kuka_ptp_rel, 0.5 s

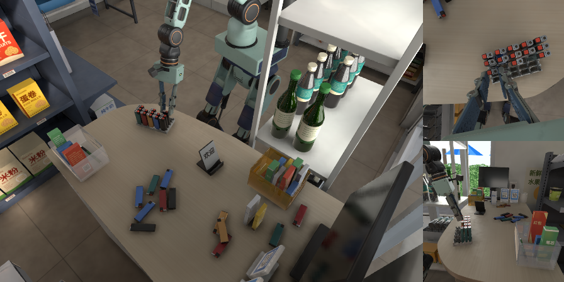R joints 8 24 14 122 3 16 -25, 511 66 88, 30 14 -95, 43 -90 0, 22. Torso joints 384. Base. Camera 923 775 866, -43 -47 -77, -74 67 0

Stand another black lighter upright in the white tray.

PTP_REL {A1 -3.93, A2 1.73, A3 -3.03, A4 -4.45, A5 -2.08, A6 5.65, A7 3.07}
GRIP(13.6)
